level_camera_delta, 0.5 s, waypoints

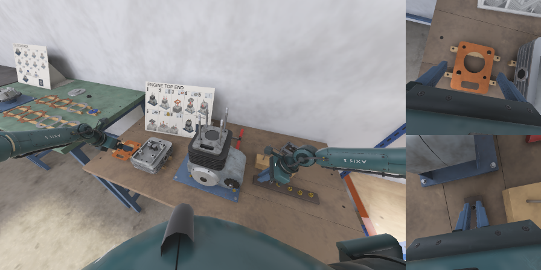R 257 542 309, -40 91 13, 33 0 95, 13. L -425 520 476, 17 87 47, 94 1 -35, 110. Base. Head -7 43. Camera 581, 0 68 73, 100 0 0

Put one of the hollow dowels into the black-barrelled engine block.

R500475500501500499495 L501500500 B500500500 E501500
